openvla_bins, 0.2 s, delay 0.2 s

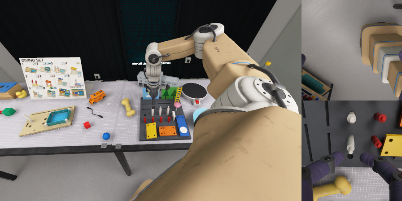R 15 22 695, 0 71 71, 3 71 -71, 22, tips 0 -19 146, 0 19 146. L -523 250 99, 0 71 71, 64 -54 54, 126, tips 0 75 146, 0 -74 147. Base. Head -50 45. Camera 1382, 0 -71 -71

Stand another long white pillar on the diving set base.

128 136 135 128 128 128 43 128 128 128 128 128 128 128 128 128 128 128 128 255 128 128 128 128 128 128 128 128 128 128 128
